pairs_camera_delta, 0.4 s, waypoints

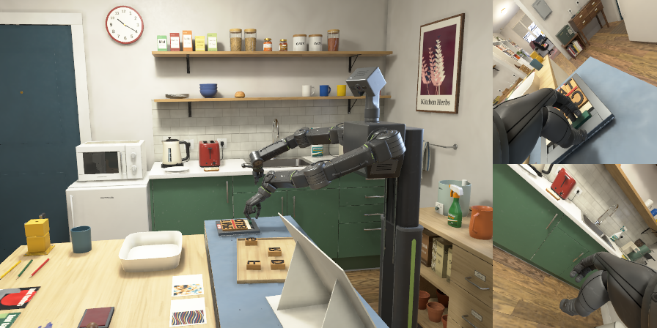R 60 107 2486, 3 95 30, 10 -30 95, 38, tips 13 14 104, 20 64 105, 5 64 105, -9 34 55, -18 33 50. L 31 248 1928, 2 99 16, 99 -4 14, 21, tips 13 -23 104, 20 -56 105, 6 -56 106, -8 -34 55, -18 -33 50. Base. Camera 610, -1 -99 -16

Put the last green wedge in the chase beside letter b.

R: position x=-1 y=+1 z=+0 grip=+1 thumb thumb_x=+0 thumb_y=-1 thumb_z=+0 index index_x=+0 index_y=+0 index_z=+0 middle middle_x=+0 middle_y=+0 middle_z=+0 ring ring_x=+0 ring_y=+0 ring_z=+0 little little_x=+0 little_y=+0 little_z=+0 | L: position x=+3 y=-15 z=-11 rotation rx=+0.0 ry=+0.5 rz=-0.1 grip=+3 thumb thumb_x=+0 thumb_y=+2 thumb_z=+0 index index_x=+0 index_y=+0 index_z=+0 middle middle_x=+0 middle_y=-2 middle_z=+0 ring ring_x=+0 ring_y=+0 ring_z=+0 little little_x=-1 little_y=+0 little_z=-1 | base forward=+0 left=+0 turn_left=+0.0
